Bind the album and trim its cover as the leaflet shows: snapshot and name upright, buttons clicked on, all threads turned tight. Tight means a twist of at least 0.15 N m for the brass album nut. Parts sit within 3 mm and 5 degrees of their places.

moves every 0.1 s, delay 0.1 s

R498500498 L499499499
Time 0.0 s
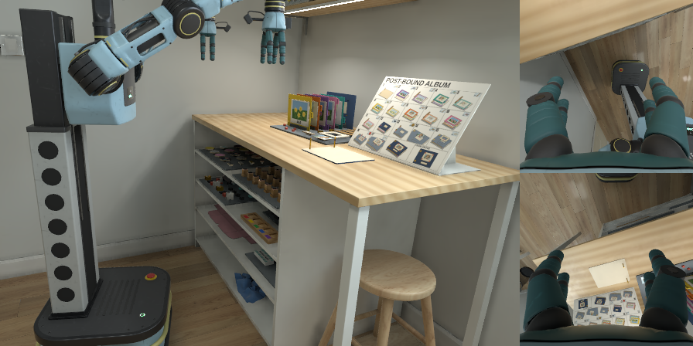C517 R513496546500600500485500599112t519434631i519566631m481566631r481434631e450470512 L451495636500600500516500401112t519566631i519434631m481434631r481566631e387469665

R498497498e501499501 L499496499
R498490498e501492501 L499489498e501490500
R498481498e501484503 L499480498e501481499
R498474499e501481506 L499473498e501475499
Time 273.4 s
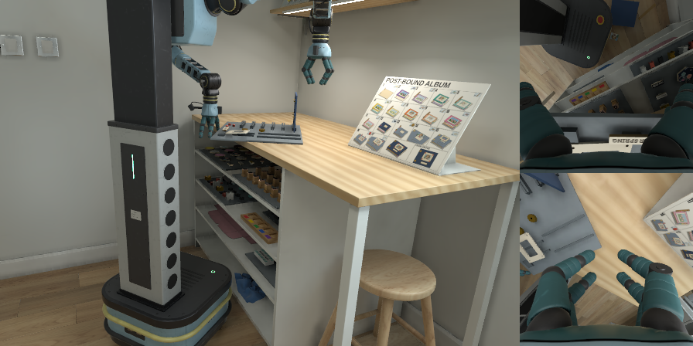C517 R558513605500600500589500455030t519477631i519523631m481523631r481477631e537429536 L454574632500600500507500600112t518595612i519405613m481401608r481590616e399487674

L512500494500497499500m500502501r500506494
L518500492500495499500m500502502r500507493
L523500491501494500500m500503502r500508493
L525500492502494500500m500502501r500508492e521502486
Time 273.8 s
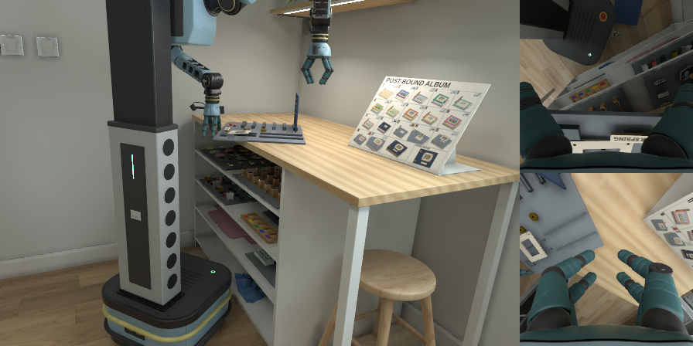C517 R557512605500600500589500455030t519477631i519523631m481523631r481477631e537429536 L458573630500600498503502600112t518595612i519405613m481403610r481592615e402488671

L526500492502493500500m500502501r500507493e522502485
L526501493502492500500m500501500
L526502493503492500500
L526502494503492500500
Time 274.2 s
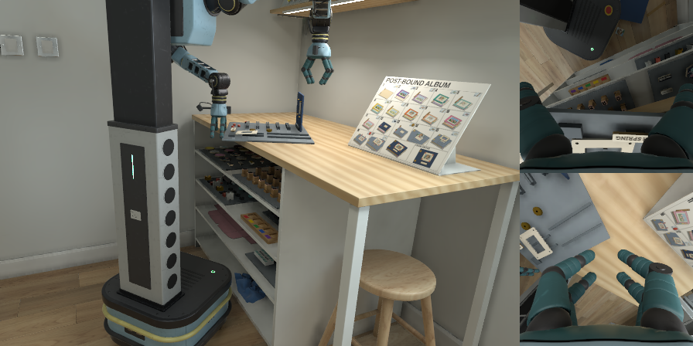C517 R557512605500600500589500455030t519477631i519523631m481523631r481477631e537429537 L466573627501600497496503600112t518595612i519405613m481406613r481596611e407489668

L526502494503492500500
L526502495504492501500m500499498
L526502495504492501500r500502497
L526502496504492501500r500501498
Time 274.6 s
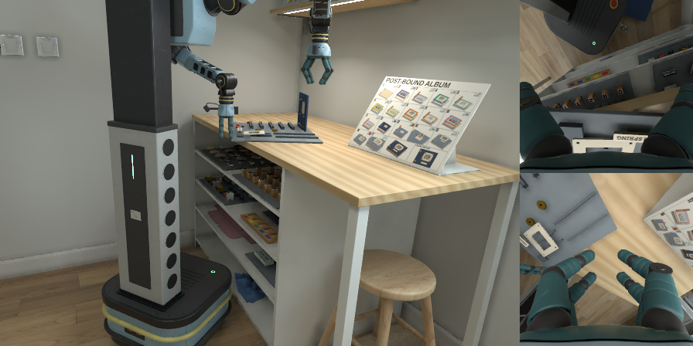C517 R557512605500600500589499455030t519477631i519523631m481523631r481477631e537429537 L473573625501600497489503599112t518595612i519405613m481407614r481597611e412490663

L525502496504492501500m500498497r500501498
L522503497503492501500
L520503498503493501500m500497496r500505495
L516503499503494501500m500496496
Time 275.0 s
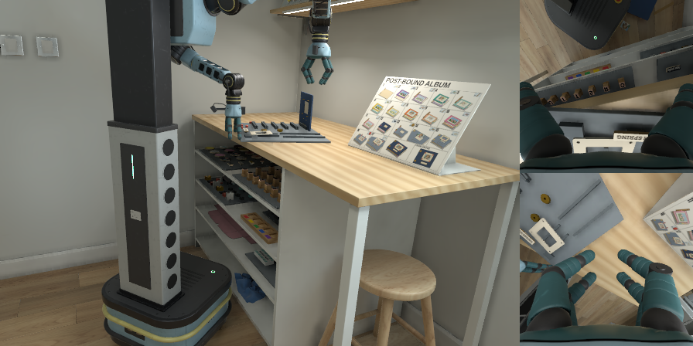C517 R557512605500600500589500455030t519477631i519523631m481523631r481477631e537429537 L480573623501600497483503599112t518595612i519405613m481407614r481593614e417490657

L513503500503495501500r500506494
L509503500m500496495
hold
L503502501m500497497
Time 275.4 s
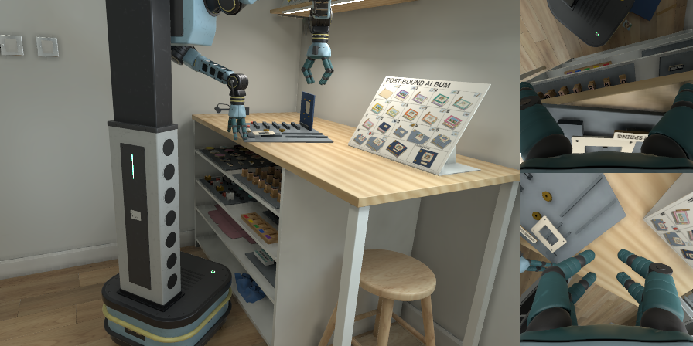C517 R557512604500600500589500455030t519477631i519523631m481523631r481477631e537429537 L483573623501600497478503598112t518595612i519405613m481406613r481595612e418490655

hold
hold
L501501501503501501500r500503497
Lm500500499
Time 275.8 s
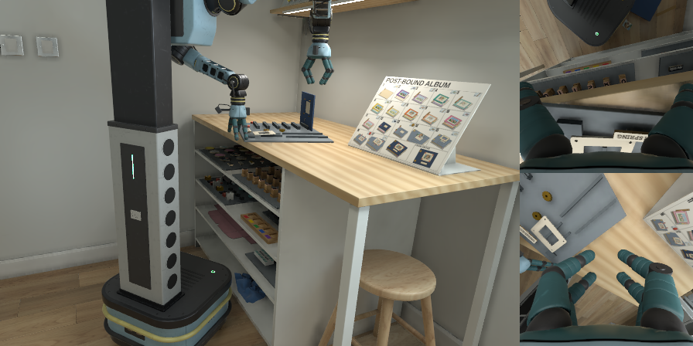C517 R558512605500600500589500455030t519477631i519523631m481523631r481477631e537429537 L484573623501600498477502597112t518595612i519405613m481403610r481595612e419490655

Lt501499501r500502497
R499500501 L499500501t500493506i500507505m500508506r500494504
R496502509500504500500 L494494501t500486509i500514509m500514509r500486509
R492504519500508500500 L488487500m500514509r500487509
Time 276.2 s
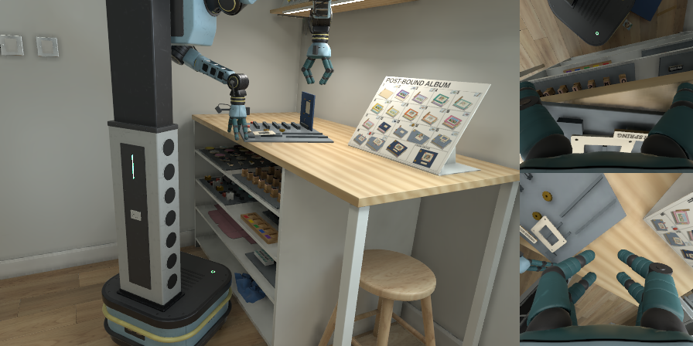C517 R557512605500600500589500455030t519477631i519523631m481523631r481477631e537429537 L483573623501600498477502597112t519592615i519409615m481406613r481592615e419490655

R486506531500514500500 L482478499t500488507i500512507m500513508r500487508
R481507541501518500500 L478468498t500488508i500511507m500513508r500488508
R475508547501522500500 L476454496t500488508i500511507m500512508r500489507
R472508548501523500500 L476443497t500495503i500510506m500511507r500494503
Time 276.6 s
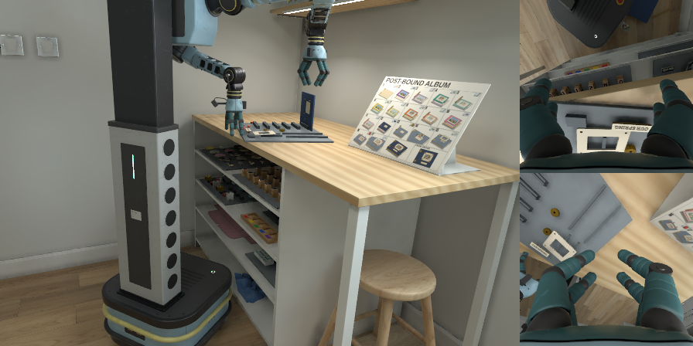C517 R554515615500600500581500442030t519477631i519523631m481523631r481477631e542438541 L479565622501600499478501598112t518575626i519424625m481422624r481576625e416488660

R469509547500524500500 L476437502501503501500t500495503i500505503m500504503r500494503
R466508545500524499500 L476438509501507501500i500504503m500504503r500495503
R461507542500524499500 L476449522501513501500t500488504i500516505m500516505r500483506
R457506539501524499500 L477461533500519501500t500499500i500501500m500503501r500498501
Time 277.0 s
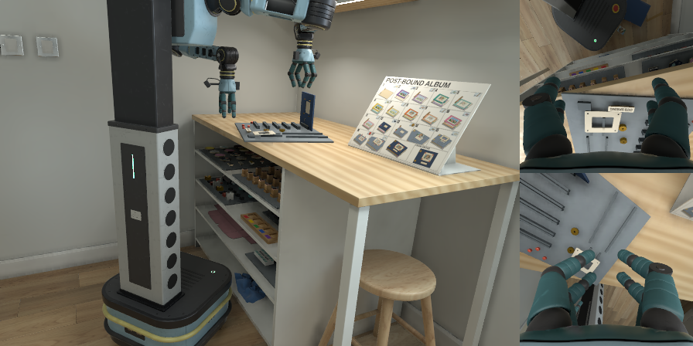C517 R543518631500600499561500421030t519477631i519523631m481523631r481477631e546464556 L471544624501600500484500599112t518566631i519434631m481433630r481566630e410480672

R454505535501523499500 L479474542500522501500i500498499
R455505532501522500500 L480481546501524502500
R461504526500519500500 L481485547501525501500
R470503519500514500500 L482487546501525501500t500501500
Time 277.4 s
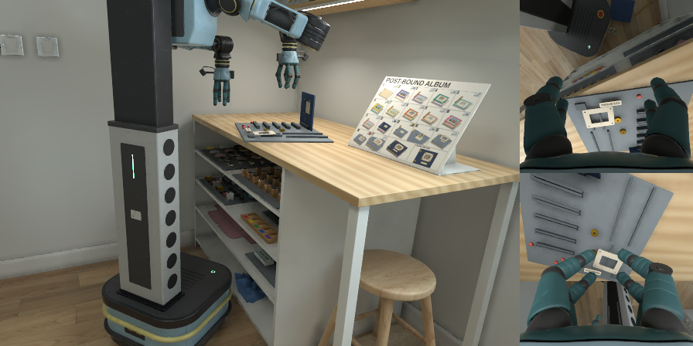C517 R529520643500600500540500408030t519477631i519523631m481523631r481477631e543476568 L465537639501600500510500600112t518568630i519432630m481433630r481567630e402473681

R480501511500509500500 L481488544500525501500m500499500r500501500
L480488543500525501500
L477487541501524501500
L476486540501524501500
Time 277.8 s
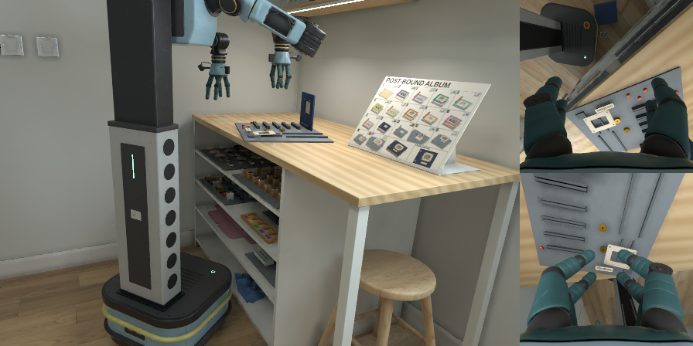C517 R525520646500600500532500405030t519477631i519523631m481523631r481477631e542478572 L459533653500600500537500593112t518568630i519432630m481432630r481568630e391467686

L474485538501524501500e468479511
L472485536500525501500
L470485533500525501500
L468485531500525501500
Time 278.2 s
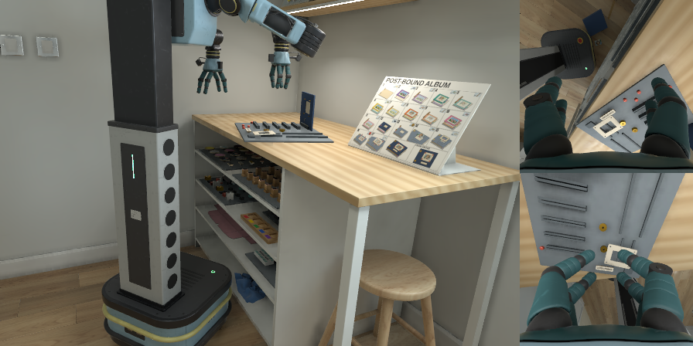C517 R525520646500600500532500405030t519477631i519523631m481523631r481477631e542478572 L451529665499600501561500580112t518568630i519432630m481432630r481568630e380461690

L466484530501524500500
L465483528501524500500
L464482527500524501500
L463482526500524501500
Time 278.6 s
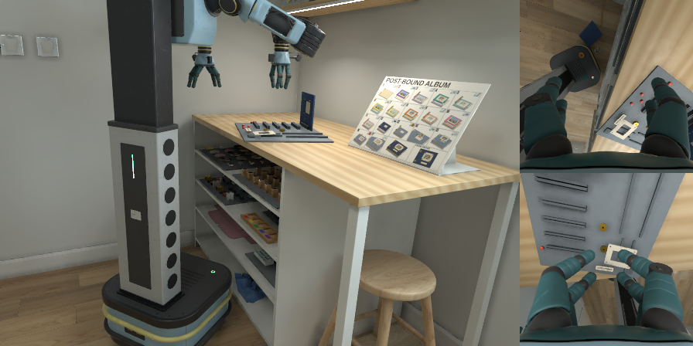C517 R525520646500600500532500405030t519477631i519523631m481523631r481477631e542478572 L440523674500600502580499560112t518568630i519432630m481432630r481568630e367456690

L463483525500524501500
L465484523500523501500
L470486519500520501500
L477489514500515501500
